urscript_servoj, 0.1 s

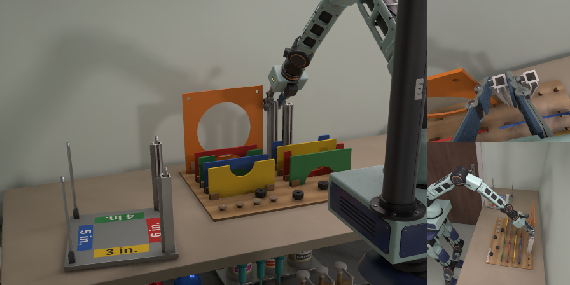R joints 6 49 6 85 -56 2 51, 797 -23 205, 70 0 -71, 0 -100 0, 29. Torso joints 439. Base. Camera -801 680 696, 90 -28 -33, -31 -95 -2
servoj([0.1078, 0.8594, 0.1033, 1.4829, -0.9776, 0.0373, 0.8922])
rq_move(201)
set_torso([0.439])
set_base([0.000, 0.000, 0.0000])

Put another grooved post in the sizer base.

servoj([0.2664, 0.8085, 0.3395, 1.4829, -1.0592, 0.1786, 0.8601])
rq_move(255)
set_base([0.000, 0.000, 0.0001])
